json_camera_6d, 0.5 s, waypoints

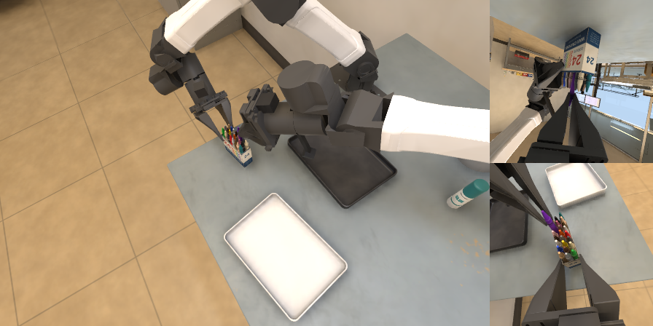R -42 -69 665, 45 85 28, -85 50 -15, 29. L -2 -63 597, -80 -8 59, -39 83 -41, 7. Camera 604, -11 -46 -88
{"right": {"position": [-0.042, -0.069, 0.665], "rotation": [0.267, 0.168, -0.949, -0.855, 0.496, -0.153], "gripper": 0.029}, "left": {"position": [-0.002, -0.063, 0.597], "rotation": [0.456, 0.558, 0.693, -0.386, 0.826, -0.410], "gripper": 0.007}}

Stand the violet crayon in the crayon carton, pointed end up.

{"right": {"position": [-0.042, -0.069, 0.665], "rotation": [0.266, 0.168, -0.949, -0.856, 0.494, -0.152], "gripper": 0.028}, "left": {"position": [-0.002, -0.062, 0.600], "rotation": [0.460, 0.558, 0.691, -0.387, 0.826, -0.410], "gripper": 0.022}}
